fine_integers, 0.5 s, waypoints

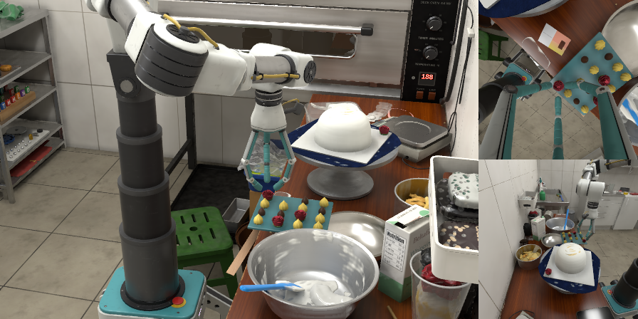R 365 -208 912, 0 -1 -100, 15 -99 1, 31, tips 0 -22 200, 18 11 200, -19 11 200. Base. Camera 475 -1476 1628, -12 88 -46, 99 13 -1
36537,-20842,91227,31278,2310,55,3064,0,-2185,19963,1844,1112,19954,-1892,1078,19971,0,0,0

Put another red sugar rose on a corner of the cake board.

36573,-20862,89322,31284,2310,62,3400,0,-2385,19963,2044,1212,19954,-1946,1129,19968,9,-20,2
